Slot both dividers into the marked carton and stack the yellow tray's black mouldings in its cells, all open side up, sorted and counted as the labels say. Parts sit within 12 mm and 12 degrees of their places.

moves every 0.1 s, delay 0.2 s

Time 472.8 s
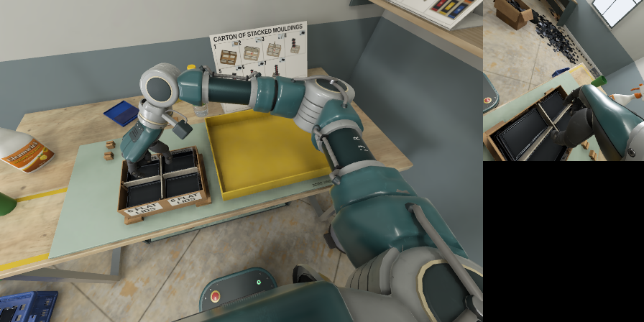C556 R452603320499600503417501444038t515510624i515583626m506544574r490540566l479539559e547564328

R550501524498507499500e548500489
R550500524499507499500
R550500524499507499500
R550500524499507499500
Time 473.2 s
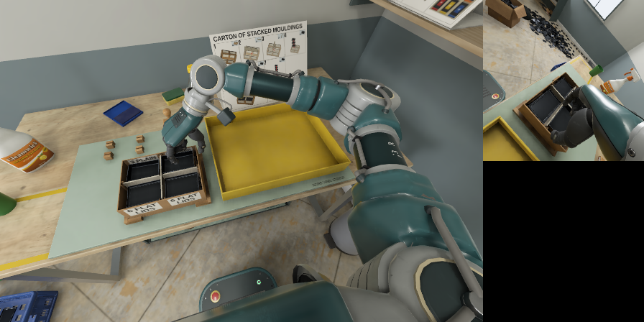C556 R470603329499600501413500452038t515510624i515583626m506544574r490540566l479539559e567565324

R539500519499506499500
R520499509
hold
R498500499
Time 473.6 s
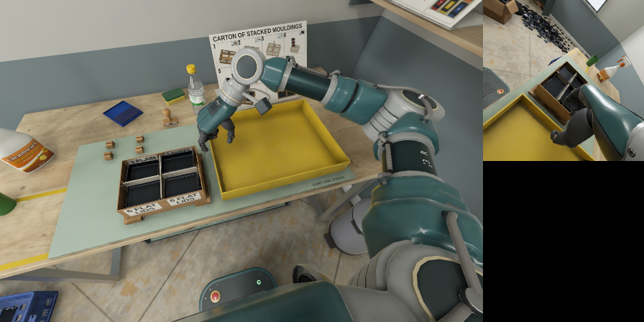C556 R485603336500600500409500459038t515510624i515583626m506544574r490540566l479539559e578565319

hold
hold
hold
hold
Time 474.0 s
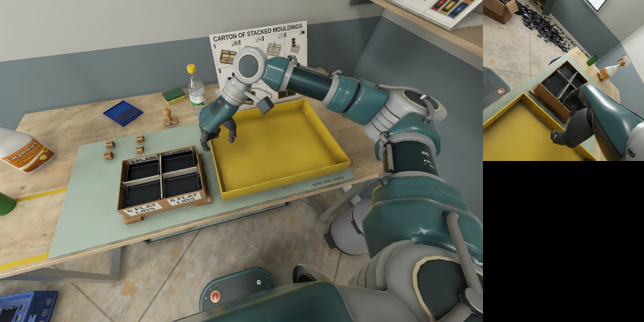C556 R485603336500600500409500458038t515510624i515583626m506544574r490540566l479539559e578565319

hold
hold
hold
hold
